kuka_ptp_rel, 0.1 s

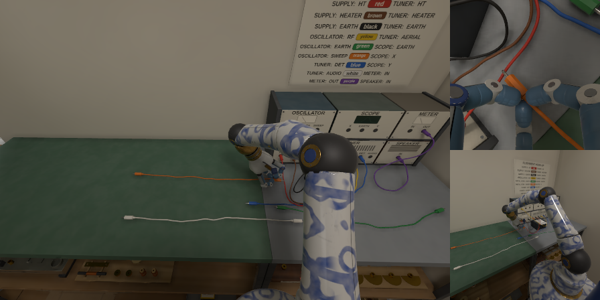R joints 12 42 37 86 123 -82 132, 569 -24 37, 0 -56 -83, 0 83 -56, 6, tips 0 -14 131, 10 4 132, -8 3 132. Torso joints 384. Base. Head 1 39. Camera 26 153 620, 78 2 -63, 2 -100 0

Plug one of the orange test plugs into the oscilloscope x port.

PTP_REL {A1 1.64, A2 -3.47, A3 1.84, A4 1.25, A5 0.01, A6 0.66, A7 -4.86}
GRIP(0.0)
SET_thumb({thumb_x 0.0, thumb_y 1.4, thumb_z -0.6})
SET_middle({middle_x 1.0, middle_y -0.5, middle_z -0.5})
